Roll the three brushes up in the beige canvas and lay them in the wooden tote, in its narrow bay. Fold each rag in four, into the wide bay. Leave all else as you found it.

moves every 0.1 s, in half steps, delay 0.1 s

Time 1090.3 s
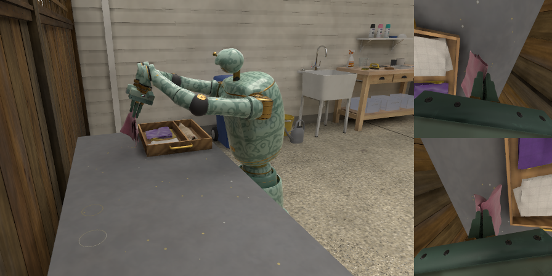C519 R403592612468593481588536530003e449564684 L412592586463593495412463469004e491571558

R498530499 L500530500
R500530500499498502500 L502530501
R502528501 L502528501
R502526501 L502524501
R502518501 L502518501
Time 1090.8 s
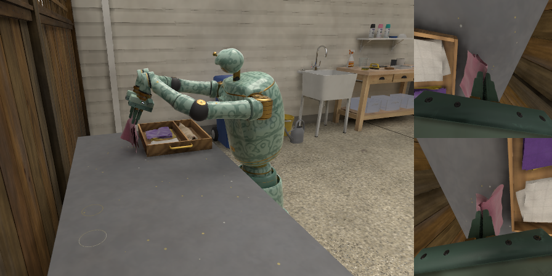C519 R402600611467592481587538531003e448570686 L411601586462592494412462470004e491577557

R502510501 L502510501
hold
L502500501
R502498501
hold
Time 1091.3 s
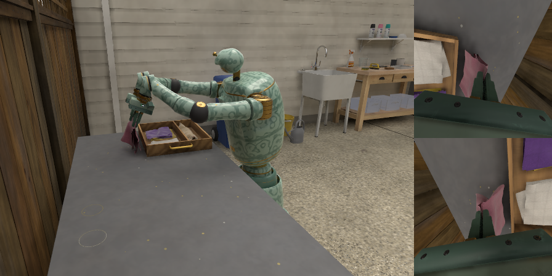C519 R402603611467592481587538531003e448571686 L411603586462592494412462470004e491578556

hold
hold
hold
hold
R506500502 L506500502
R511502504 L512502502
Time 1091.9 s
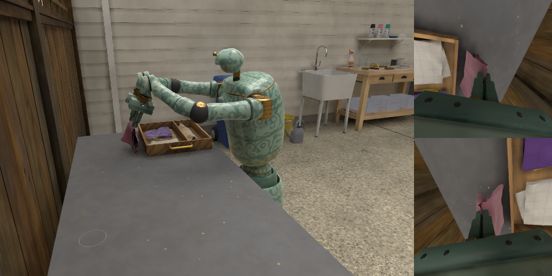C519 R402603611467592481587537531003e448571686 L411603586462592494412462470004e491578556

R521504508 L521504506500498500500
R531506509 L529506509
R537510514 L538510512
R542512514 L542512514
R544512514 L544512514
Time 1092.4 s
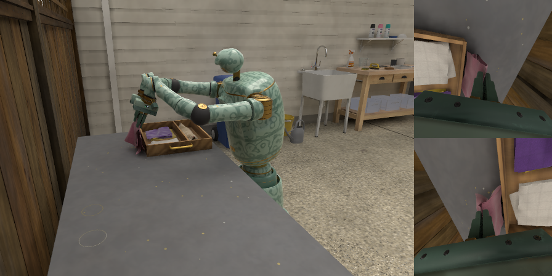C519 R408604613467592481587538531003e447572691 L417605588462592494413462469004e493579552

R544512514 L544512514
R542514514 L542514514
R540518513 L540516513
R538520512499500502500 L538518512499500502500
R536520513 L536522512
